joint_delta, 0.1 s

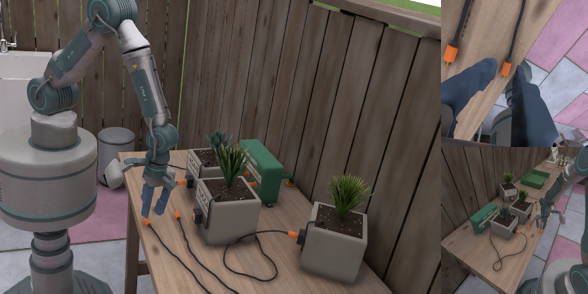R joints 66 34 118 -14 31 -144, 189 -428 875, -14 0 -99, -99 0 14, 30. Torso joints 198. Base. Camera -322 -1451 1646, 54 73 -42, 83 -54 12

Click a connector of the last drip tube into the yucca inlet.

R500528500488473514500 B500500500
